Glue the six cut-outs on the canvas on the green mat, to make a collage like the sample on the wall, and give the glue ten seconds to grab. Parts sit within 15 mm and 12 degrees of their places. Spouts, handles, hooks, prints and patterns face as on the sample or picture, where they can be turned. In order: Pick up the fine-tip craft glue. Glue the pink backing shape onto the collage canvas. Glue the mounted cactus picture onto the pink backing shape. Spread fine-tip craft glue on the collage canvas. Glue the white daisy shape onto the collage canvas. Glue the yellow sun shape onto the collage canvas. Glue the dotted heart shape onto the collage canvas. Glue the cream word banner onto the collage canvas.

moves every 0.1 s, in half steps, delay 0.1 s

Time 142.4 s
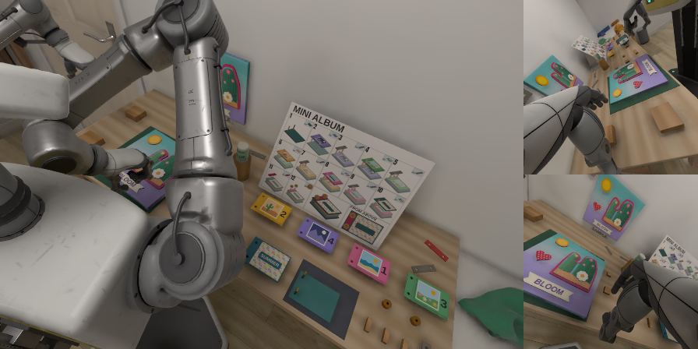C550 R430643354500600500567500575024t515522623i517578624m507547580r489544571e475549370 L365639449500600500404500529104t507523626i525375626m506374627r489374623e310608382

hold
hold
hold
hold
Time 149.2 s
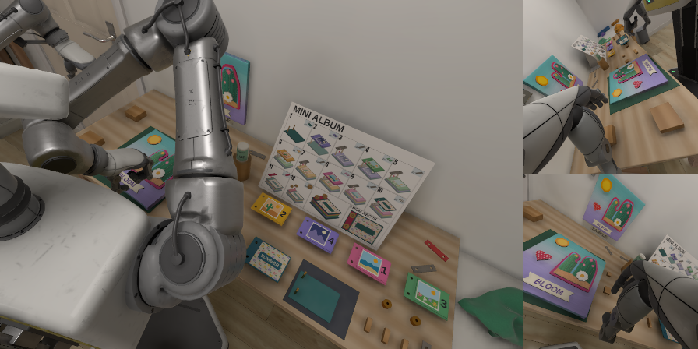C550 R430643354500600500567500575024t515522623i517578624m507547580r489544571e475549370 L365639449500600500404500529104t507523626i525375626m506374627r489374623e310608382

hold
hold
hold
hold
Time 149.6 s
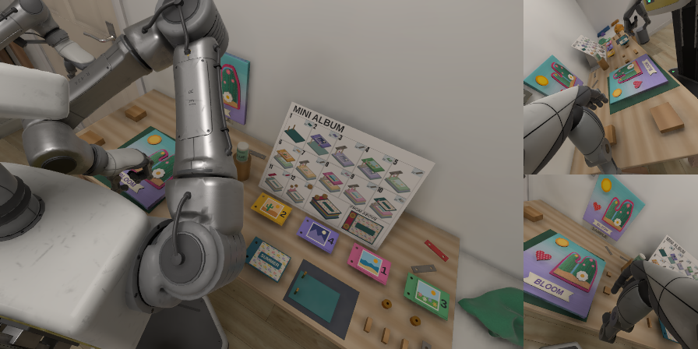C550 R430643354500600500567500575024t515522623i517578624m507547580r489544571e475549370 L365639449500600500404500529104t507523626i525375626m506374627r489374623e310608382

hold
hold
hold
hold
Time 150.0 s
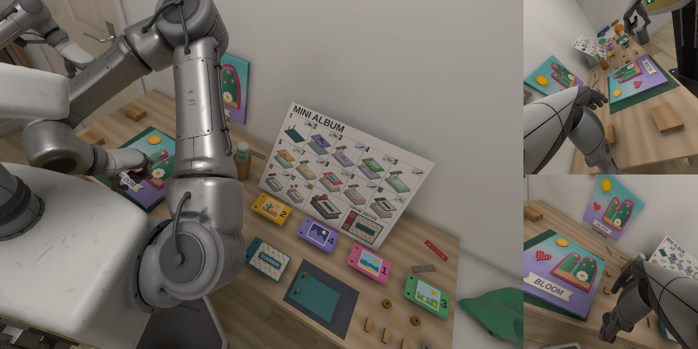C550 R430643354500600500567500575024t515522623i517578624m507547580r489544571e475549370 L365639449500600500404500529104t507523626i525375626m506374627r489374623e310608382

hold
hold
hold
hold
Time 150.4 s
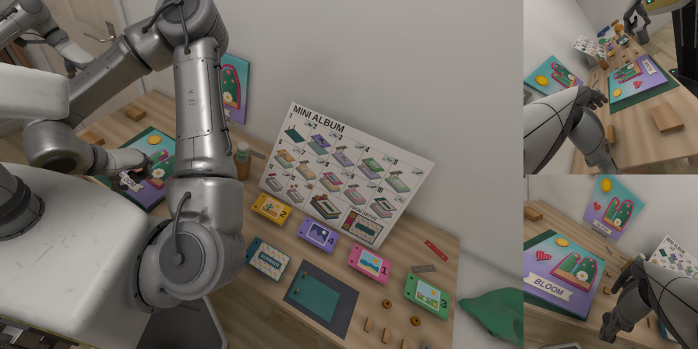C550 R430643354500600500567500575024t515522623i517578624m507547580r489544571e475549370 L365639449500600500404500529104t507523626i525375626m506374627r489374623e310608382

hold
hold
hold
hold
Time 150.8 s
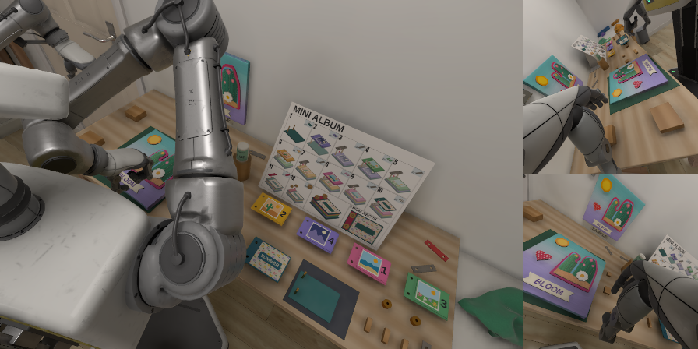C550 R430643354500600500567500575024t515522623i517578624m507547580r489544571e475549370 L365639449500600500404500529104t507523626i525375626m506374627r489374623e310608382

done
